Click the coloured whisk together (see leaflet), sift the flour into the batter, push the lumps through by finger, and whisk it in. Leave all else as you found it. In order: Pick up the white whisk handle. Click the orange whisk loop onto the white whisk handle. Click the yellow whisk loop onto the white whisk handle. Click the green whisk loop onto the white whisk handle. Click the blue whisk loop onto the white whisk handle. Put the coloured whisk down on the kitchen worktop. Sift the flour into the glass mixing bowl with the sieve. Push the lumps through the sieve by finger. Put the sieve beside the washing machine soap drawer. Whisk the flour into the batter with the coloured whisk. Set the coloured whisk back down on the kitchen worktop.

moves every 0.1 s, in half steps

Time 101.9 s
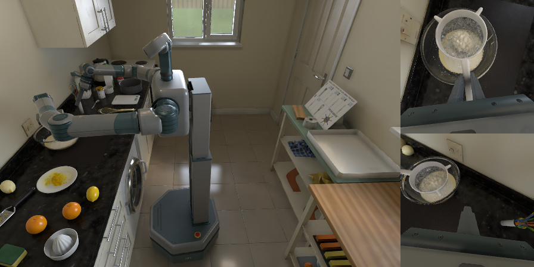C535 R283694610457585468452509587000e384655674 L289701527488597522590501544019e357633452

L483494448
L546500587
L525500547
L464496409
L481494450
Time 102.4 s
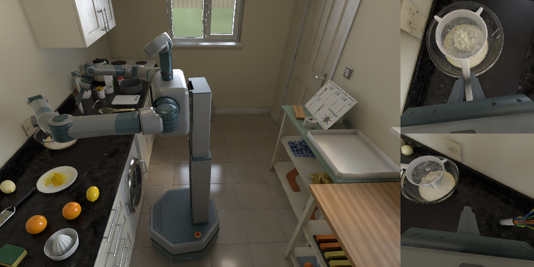C535 R284694611457584468452509587000e384655675 L286701518488597522590501544019e358634448

L546500587
L525500545
L464496407
L481494450
L546500589
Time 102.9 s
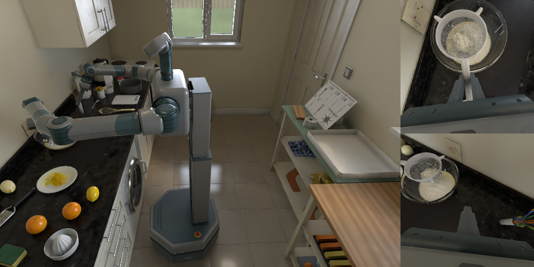C535 R283694610457585468452509587000e384655675 L287701520489596524590499544019e359635446

L525500545
L464494407
L481494450
L546500587
L525500545
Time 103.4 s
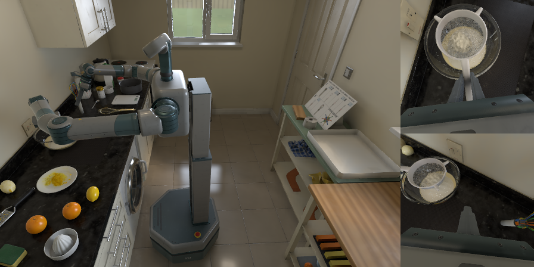C535 R283693609457585468452509587000e384655675 L291701529489597524590500544019e358635449

L464494407
L481494450
Re494506494 L546500587e491496556
L525500547
L464494407
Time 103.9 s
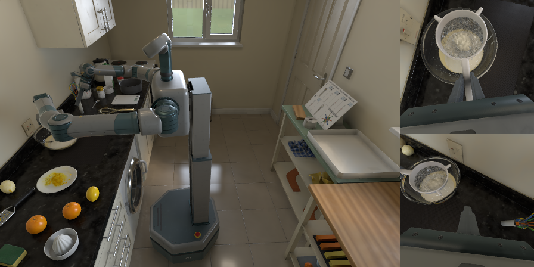C535 R283694610457585468452509587000e384655674 L289701527488597522590501544019e357633452

L483496450
L546500587
L525500545
L462494407
L481494450
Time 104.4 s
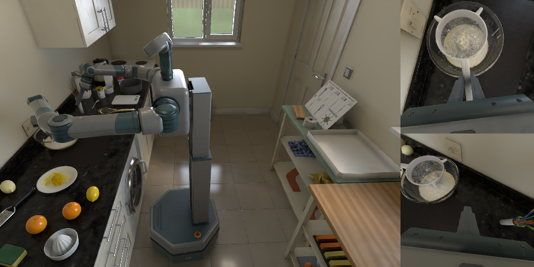C535 R284694611457584468452509587000e384655674 L286700518488597522590501544019e358634448

L546500589
L527500545
L464496407
L481496450
L546500589
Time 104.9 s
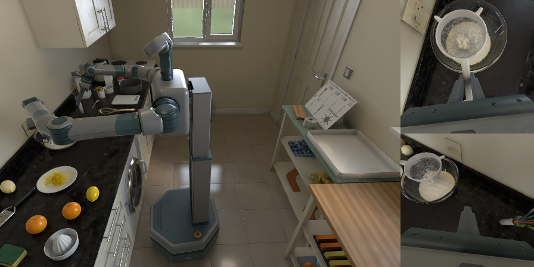C535 R284694611457584468452509587000e384655675 L285701518489597524590500544019e359635446

L525500545
L460494395
L455494383
L506500490
L535500567
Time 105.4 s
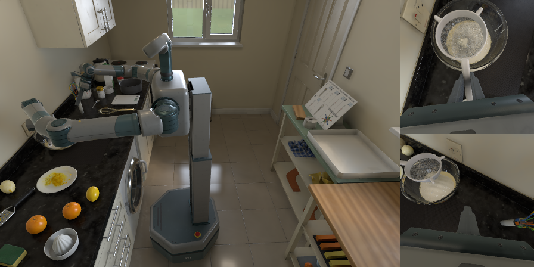C535 R283693609457585468452509587000e384655675 L286701518489596524590500544019e359635445

hold
hold
L504498502
hold
hold
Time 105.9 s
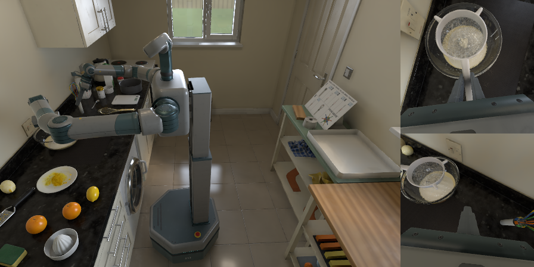C535 R283694610457585468452509587000e384655675 L288701523489597523590500544019e358635448

hold
hold
hold
hold
hold
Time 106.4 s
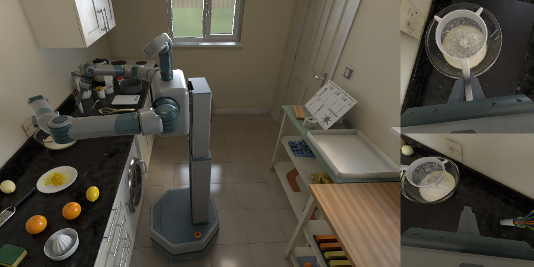C535 R283694610457585468452509587000e384655675 L288701524489597523590500544019e358635448

hold
hold
hold
hold
hold
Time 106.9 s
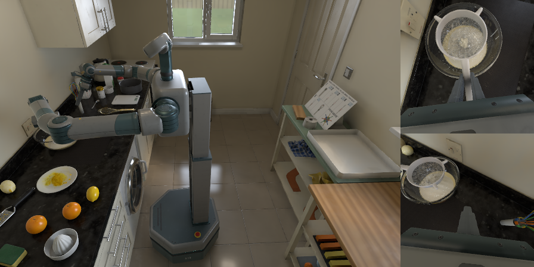C535 R283694610457585468452509587000e384655675 L288701523489597523590500544019e358635448

hold
hold
L475496433
L462496399
Re494500496 L508498512e496496516
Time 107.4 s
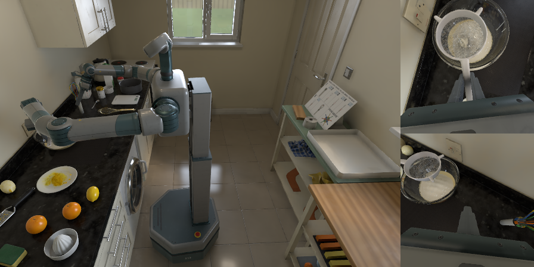C535 R283694610457585468452509587000e384655675 L284701513489597523590500544019e359635445

L567500649
L534498571
L466494413
L483496446
L544500583
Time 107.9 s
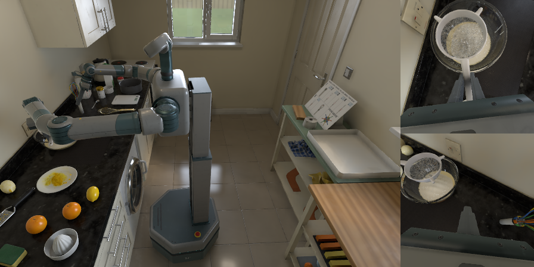C535 R283693610457585468452509587000e384655675 L287701520489596524590499544019e359634446

L525500545
L464494409
L483494452
L546500589
L525500547
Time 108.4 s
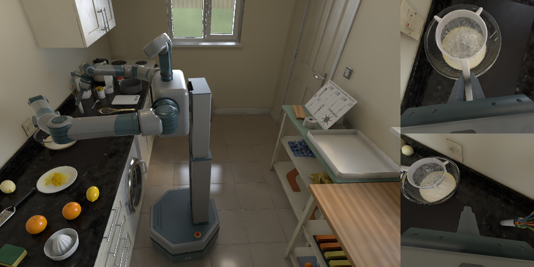C535 R283693609457585468452509587000e384655675 L290701529489597524590500544019e358634449

L464496407
L483496450
L546500587
L525500545
L464494407
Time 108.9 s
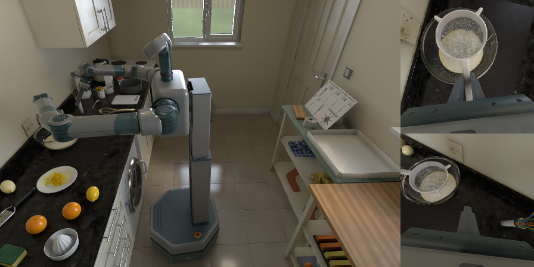C535 R283693609457585468452509587000e384655674 L291701529488597523590501543019e357634452

L483496450
L546500589e491496554
L525500545
L458494397
L455496383
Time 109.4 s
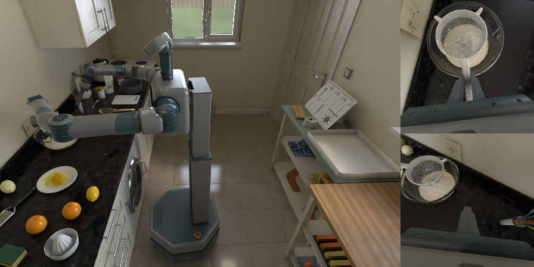C535 R284694611457584468452509587000e384655675 L285700517488597522590501544019e358633448

L506500490
L535500565
L527496557
hold
hold
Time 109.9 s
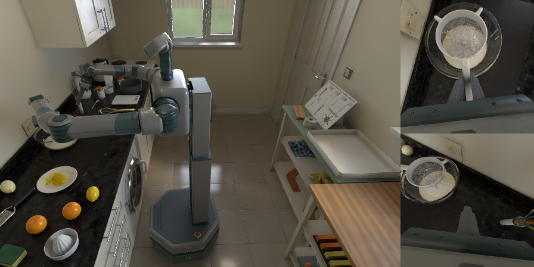C535 R284694611457584468452509587000e384655675 L288701524488597523590501544019e358634448

hold
L502498494
hold
hold
hold
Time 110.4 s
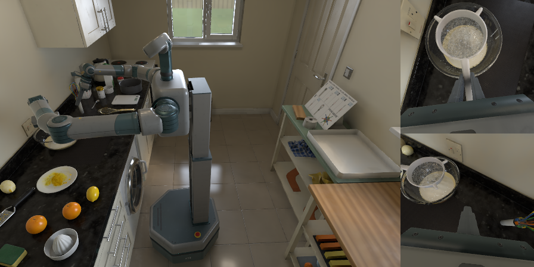C535 R283694610457585468452509587000e384655675 L288701523489597523590500544019e358634448

R504496482502500494500 L500500506
R501494458504500488500 L494504514
R498490422507498476500 L489512528
R494488396511498466500 L483518540
R485484380515498456500 L481522544
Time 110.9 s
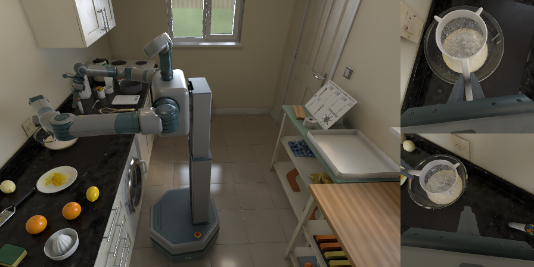C535 R283693599469590471453512587000e372655665 L286703528489597523590500544019e357635454

R477484378517498452500 L483522538
R470484391519498454500 L491518526
R466486405517498458500 L496516512
R466492419517498462500 L502512504
R468508429513498468500 L504508502
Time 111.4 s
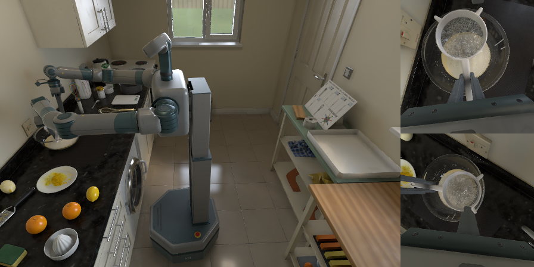C535 R275691574506598483457518589000e346646629 L283708534488596524590500544019e356638462

R471530441511498474500 L504506500
R479562458508500484500
R485584472506500492500
R494596484
R496590490
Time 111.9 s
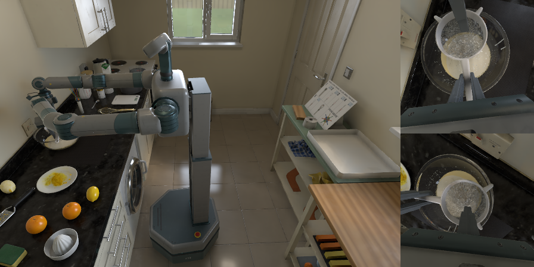C535 R271706566517598488458518589000e340646605 L283709534488596525590500544019e356639462

R500570492
R502552492
R502532494
R504520496
R504508498
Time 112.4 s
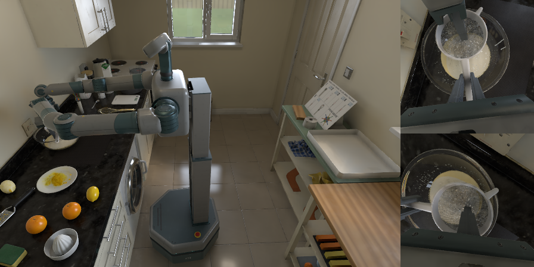C535 R270716565516598488458518589000e340651603 L283708534488596525590500544019e356639462

hold
hold
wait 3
R506498500
hold
hold
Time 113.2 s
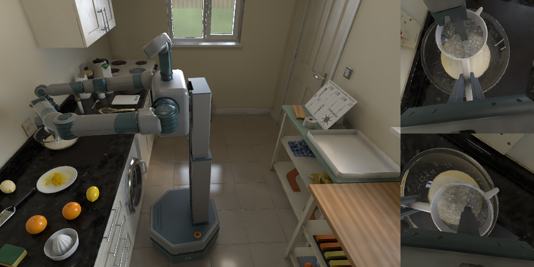C535 R270716565516598488458518589000e340652603 L283708534488596525590500544019e356639462

R506496500
hold
hold
R506498496
R508502486498500502500
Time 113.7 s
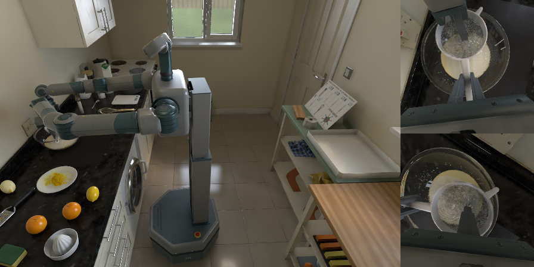C535 R271716565516598488458518589000e340652604 L283708534488596525590500544019e356639462

R513506474498500504500
R519504462498500506500
R523500453498500506500
R519496456496500506500
R513496468496500506500
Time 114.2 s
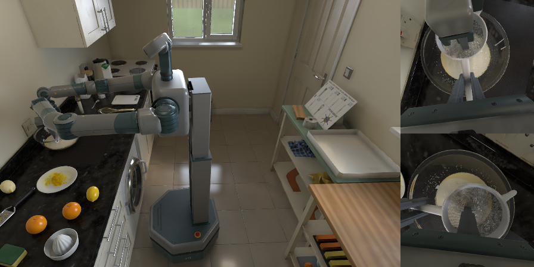C535 R274717558512598487457517589000e341655607 L283709534488596524590500544019e356639462

R506502486496500506500
R498510504496500506500
R487514524
R479514538496502506500
R479508540
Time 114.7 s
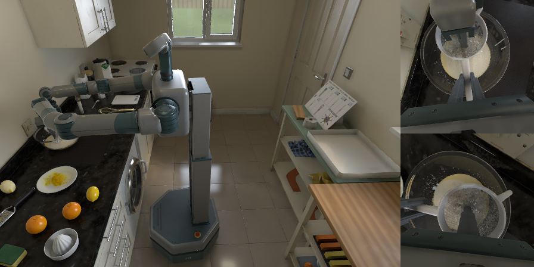C535 R271719560508598483457518588000e342656610 L283709534488596524590500544019e356639462

R485502532498500508500
R494506512498500508500
R506508490
R513502470500500506500
R519496454498500506500
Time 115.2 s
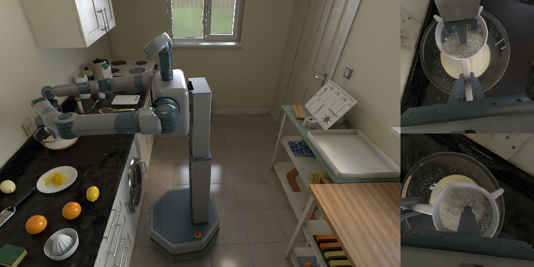C535 R270718562504598482457517588000e343657614 L283709534489597523590500544019e356639462

R521492450496500506500
R515492464496500506500
R506498484496500506500
R498508500496498504500
R488510520496498504500
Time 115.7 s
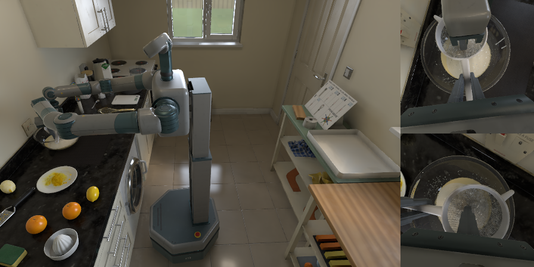C535 R272718556499598481456517588000e344659616 L283709533489597523590500544019e356639462

R479510534496500506500
R479508540496502506500
R481506536498502508500
R492508516498500508500 L506494494498502500500
R502508494500500508500
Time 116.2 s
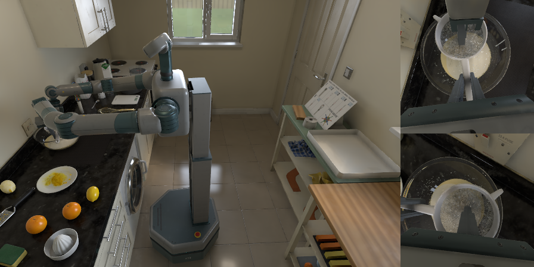C535 R268718561495597477454518587000e345659619 L283709535488597523589500545019e356639463

R511502474500500506500
R517496458498500506500
R519492456498500506500
R515492466496500506500
R506496486496500506500
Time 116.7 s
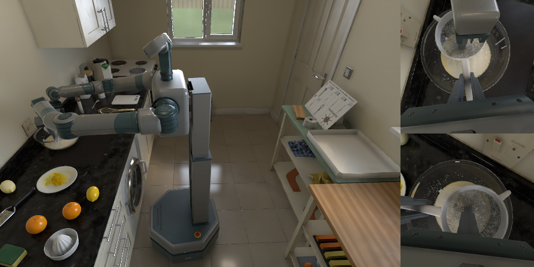C535 R270718556490597477454516587000e346661621 L283709533489597523590500544019e356638462

R498504498494498506500
R486508518
R479508534496500506500
R477506539496502506500
R481504534498502508500
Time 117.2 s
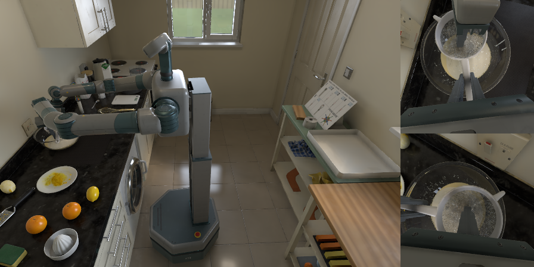C535 R267718560486595472453518586000e347662624 L283709534489597523590500545019e356639463

R490506516
R502506492500500508500
R511500472500500508500
R519494458498500508500
R521492460498500506500
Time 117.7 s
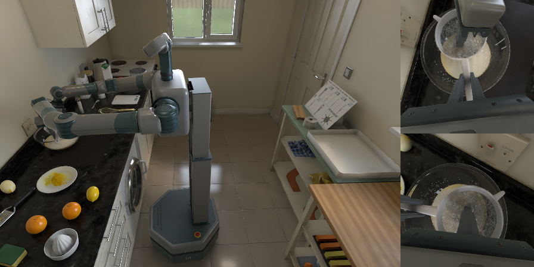C535 R268718556481594472452517586000e349663626 L283709534489597523590500544019e356638463

R517494472496500504500
R506498488
R498504498
R486506516
R481508532
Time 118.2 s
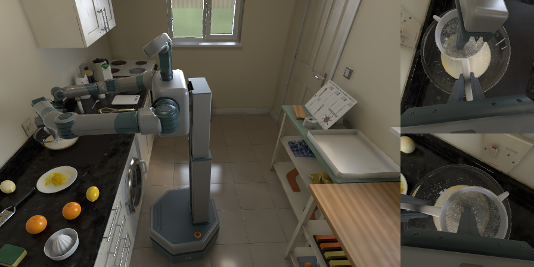C535 R267718556480593470452517586000e349664627 L283709534488597523590500544019e356639463

R479506540
R483504540
hold
R494502518
hold
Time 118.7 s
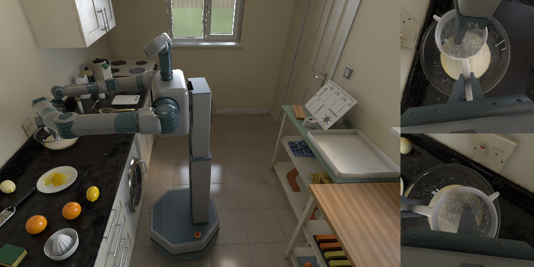C535 R265718561481593469452518586000e349663628 L283709535489597523590500544019e356639463

hold
hold
R502492506
R502484514
R503462524502500502500
R503438532
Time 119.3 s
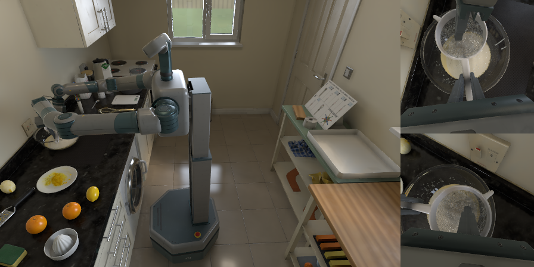C535 R265714564480593470452517586000e350662629 L283709534489597523590500544019e356638463

R503422538
R503420540
R501432534
R503450524
R502470512
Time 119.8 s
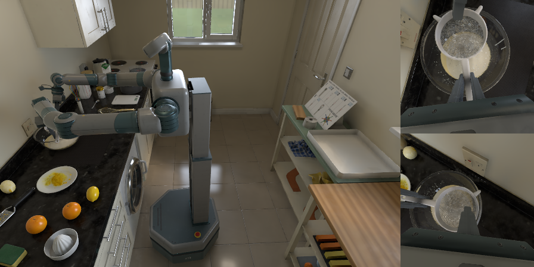C535 R265700571480593470452517586000e350655634 L283709534489597523590500544019e356638463

hold
R502494500
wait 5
R502498498
hold
hold
R504506492502500496500
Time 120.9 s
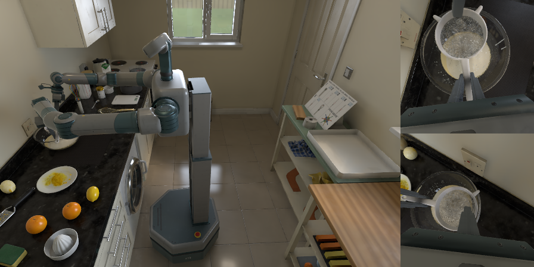C535 R264700572480593470452517586000e350654635 L283709534489597523590500544019e356638463

R508518486506500492500
R510534478510500484500
R509548472512500480500
R509552472510500482500
R507550476508500486500
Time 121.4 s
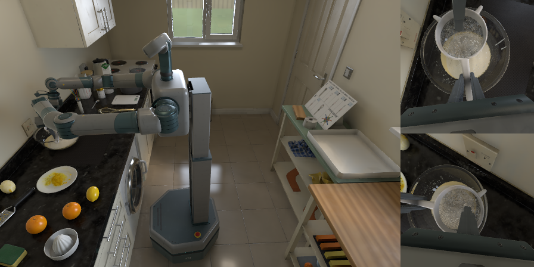C535 R265709567492597476454517587000e346654625 L283709534489597523590500544019e356638463

R506544484
R504538488
R502528492
R502518494
hold
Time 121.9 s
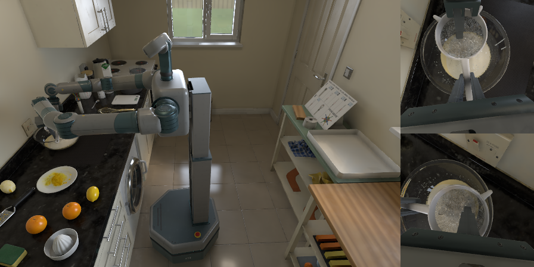C535 R266716565494597478454517587000e345657620 L283709534489597523590500544019e356638463

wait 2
R504498498
hold
R504498496
R506502490
R510506480500500502500
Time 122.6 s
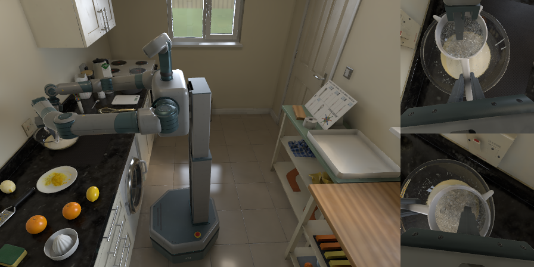C535 R266717564494597478454517587000e345658620 L283709534489597523590500544019e356638463

R517508466
R521506456
R519502458498500502500
R515500466
R506502486498500502500 L502498500
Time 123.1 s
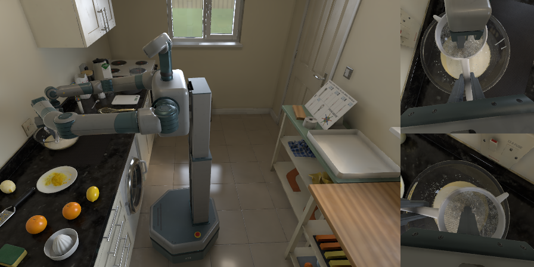C535 R269718557492597477454517587000e345660619 L283709534489597523590500544019e356638463

R498504504498500502500
R488504522
R483504536498500502500
R481504542
R485504534500502504500
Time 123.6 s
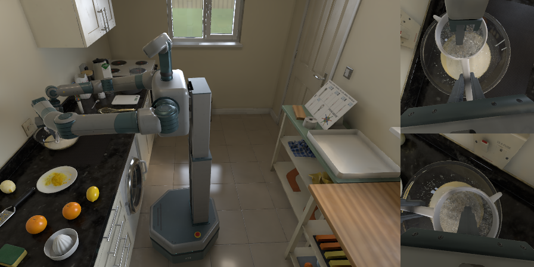C535 R266718560492597476454518587000e346659620 L283709534489597523590500544019e356639463

R494506516
R504508496500500504500
R512508480500500504500
R517506466
R521500462500500502500
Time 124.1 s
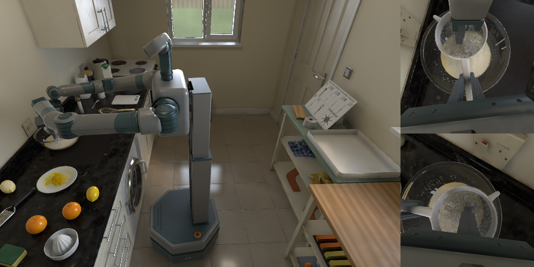C535 R267718559489596476454516587000e346660622 L283709534489597523589500545019e356639463

R521496462
R512500482
R500504504498500500500
R491504526
R483504540
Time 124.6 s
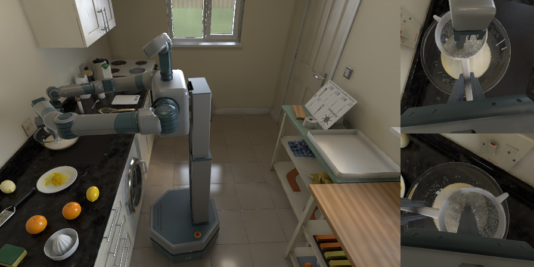C535 R267718558489596475453517587000e346661622 L283709534488597523590500544019e356639463

R481504544
R485502536
hold
R496502514
hold
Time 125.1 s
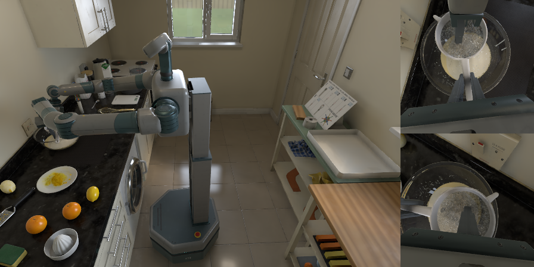C535 R265718562489596474453518586000e346660623 L283709535488596524590500544019e356639463

hold
R502492508502502500500
R500484516
R499462526504502502500
R501440528502502502500
